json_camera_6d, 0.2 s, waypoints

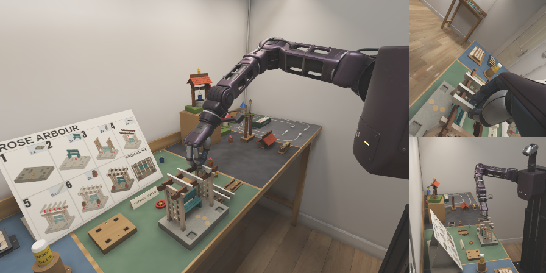R -14 78 596, 0 94 34, -71 24 -66, 1, tips 12 32 104, 20 45 106, 6 46 105, -8 34 48, -17 32 45. Base. Camera 471, -3 -93 -38
{"arm": {"position": [-0.014, 0.078, 0.596], "rotation": [0.704, 0.239, -0.669, -0.711, 0.238, -0.662], "gripper": 0.001, "thumb": [0.012, 0.032, 0.104], "index": [0.020, 0.045, 0.106], "middle": [0.006, 0.046, 0.105], "ring": [-0.008, 0.034, 0.048], "little": [-0.017, 0.032, 0.045]}, "base": [0.000, 0.000, 0.000]}

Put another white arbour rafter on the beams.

{"arm": {"position": [-0.014, 0.080, 0.597], "rotation": [0.697, 0.240, -0.676, -0.717, 0.236, -0.656], "gripper": 0.000, "thumb": [0.014, 0.049, 0.098], "index": [0.018, 0.035, 0.102], "middle": [0.005, 0.040, 0.102], "ring": [-0.008, 0.034, 0.048], "little": [-0.016, 0.032, 0.046]}, "base": [0.000, 0.000, 0.000]}
